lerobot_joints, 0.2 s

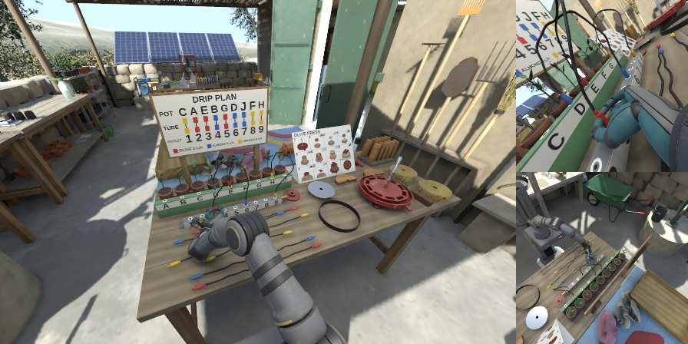R joints -11 61 20 87 52 -74 53, 658 121 898, 98 15 -10, 14 -99 -9, 2, tips 15 29 90, 15 48 91, 5 38 53. Torso joints 523. Base. Head -20 34. Camera 23 129 1513, 78 -28 -57, -34 -94 0
{"j1.pos": -11.0, "j2.pos": 60.8, "j3.pos": 20.1, "j4.pos": 87.3, "j5.pos": 52.1, "j6.pos": -74.2, "j7.pos": 53.4, "grip.pos": 2, "thumb_x.pos": 15.5, "thumb_y.pos": 28.8, "thumb_z.pos": 89.5, "index_x.pos": 15.4, "index_y.pos": 48.0, "index_z.pos": 91.4, "middle_x.pos": 5.5, "middle_y.pos": 37.9, "middle_z.pos": 52.8, "t1.pos": 522.6, "forward.pos": 0.0, "left.pos": 0.0, "turn_left.pos": 0.0, "pan.pos": -19.8, "tilt.pos": 34.5}

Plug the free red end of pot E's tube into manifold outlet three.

{"j1.pos": -11.2, "j2.pos": 61.2, "j3.pos": 20.0, "j4.pos": 87.0, "j5.pos": 52.0, "j6.pos": -74.1, "j7.pos": 53.4, "grip.pos": 0, "thumb_x.pos": 17.0, "thumb_y.pos": 42.0, "thumb_z.pos": 83.4, "index_x.pos": 18.3, "index_y.pos": 33.3, "index_z.pos": 81.3, "middle_x.pos": 5.5, "middle_y.pos": 38.2, "middle_z.pos": 52.9, "t1.pos": 522.4, "forward.pos": 0.1, "left.pos": -0.2, "turn_left.pos": 0.0, "pan.pos": -19.8, "tilt.pos": 34.5}
